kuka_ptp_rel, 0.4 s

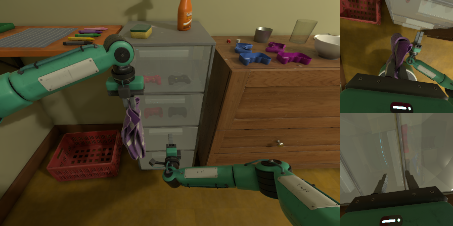R joints 52 17 -100 80 -42 -76 25, 689 -36 410, 100 -1 -1, 1 1 100, 50. L joints 91 31 -78 96 92 -102 66, 592 113 703, 0 0 -100, 0 -100 0, 10. Torso joints 264. Base. Head -3 40. Camera 139 -4 1065, 76 -4 -65, -5 -100 0

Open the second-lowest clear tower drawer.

R: PTP_REL {A1 1.17, A2 -1.94, A3 1.11, A4 -5.40, A5 0.64, A6 3.90, A7 1.16}
R: GRIP(43.7)
L: GRIP(5.5)
